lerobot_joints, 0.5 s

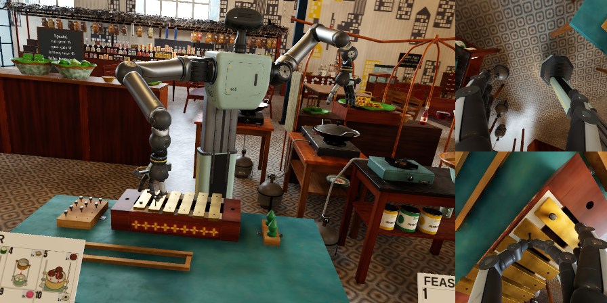R joints 86 72 -113 94 -68 -3 -88, 421 -491 945, -9 -3 -100, -94 -34 9, 6, tips 0 -14 143, 23 78 145, 0 10 145, -23 82 144. L joints 21 134 -11 127 -74 41 -150, 314 463 1305, 0 0 -100, 0 -100 0, 126, tips 0 76 145, 23 -74 147, 0 -74 147, -23 -74 147. Torso joints 890. Base. Camera 1542 -759 1517, -85 43 -31, 42 90 9
{"right_j1.pos": 85.7, "right_j2.pos": 71.7, "right_j3.pos": -112.6, "right_j4.pos": 94.1, "right_j5.pos": -68.4, "right_j6.pos": -2.9, "right_j7.pos": -87.7, "right_grip.pos": 4, "right_thumb_x.pos": 0.0, "right_thumb_y.pos": -13.7, "right_thumb_z.pos": 142.9, "right_index_x.pos": 23.0, "right_index_y.pos": 78.4, "right_index_z.pos": 144.8, "right_middle_x.pos": 0.0, "right_middle_y.pos": 9.5, "right_middle_z.pos": 144.6, "right_ring_x.pos": -23.0, "right_ring_y.pos": 81.6, "right_ring_z.pos": 143.9, "left_j1.pos": 20.7, "left_j2.pos": 133.8, "left_j3.pos": -11.0, "left_j4.pos": 126.8, "left_j5.pos": -73.8, "left_j6.pos": 40.6, "left_j7.pos": -149.8, "left_grip.pos": 100, "left_thumb_x.pos": 0.0, "left_thumb_y.pos": 75.7, "left_thumb_z.pos": 144.9, "left_index_x.pos": 23.0, "left_index_y.pos": -74.1, "left_index_z.pos": 146.5, "left_middle_x.pos": 0.0, "left_middle_y.pos": -74.1, "left_middle_z.pos": 146.5, "left_ring_x.pos": -23.0, "left_ring_y.pos": -74.1, "left_ring_z.pos": 146.5, "t1.pos": 890.4, "forward.pos": 0.0, "left.pos": 0.0, "turn_left.pos": 0.0}

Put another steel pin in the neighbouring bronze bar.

{"right_j1.pos": 84.7, "right_j2.pos": 71.2, "right_j3.pos": -112.9, "right_j4.pos": 93.3, "right_j5.pos": -67.3, "right_j6.pos": -3.0, "right_j7.pos": -88.0, "right_grip.pos": 0, "right_thumb_x.pos": 0.0, "right_thumb_y.pos": 11.8, "right_thumb_z.pos": 128.3, "right_index_x.pos": 23.0, "right_index_y.pos": 78.7, "right_index_z.pos": 145.1, "right_middle_x.pos": 0.0, "right_middle_y.pos": -28.2, "right_middle_z.pos": 118.3, "right_ring_x.pos": -23.0, "right_ring_y.pos": 81.2, "right_ring_z.pos": 144.0, "left_j1.pos": 20.6, "left_j2.pos": 133.8, "left_j3.pos": -10.9, "left_j4.pos": 126.8, "left_j5.pos": -73.8, "left_j6.pos": 40.6, "left_j7.pos": -149.8, "left_grip.pos": 100, "left_thumb_x.pos": 0.0, "left_thumb_y.pos": 75.7, "left_thumb_z.pos": 144.9, "left_index_x.pos": 23.0, "left_index_y.pos": -74.1, "left_index_z.pos": 146.5, "left_middle_x.pos": 0.0, "left_middle_y.pos": -74.1, "left_middle_z.pos": 146.5, "left_ring_x.pos": -23.0, "left_ring_y.pos": -74.1, "left_ring_z.pos": 146.5, "t1.pos": 890.4, "forward.pos": 0.0, "left.pos": 0.0, "turn_left.pos": 0.0}
